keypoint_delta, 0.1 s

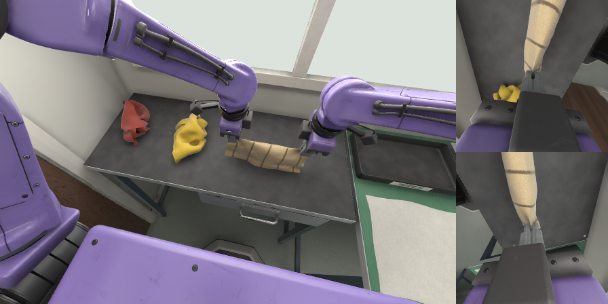R 220 449 285, 2 99 11, 22 -12 97, 5. L 15 448 331, 2 99 10, -22 11 -97, 5. Base. Head 12 58. Camera 1357, 0 85 53, 100 0 0

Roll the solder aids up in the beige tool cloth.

R522494498501500501503497510 L522494497501501503503498512 B500500500
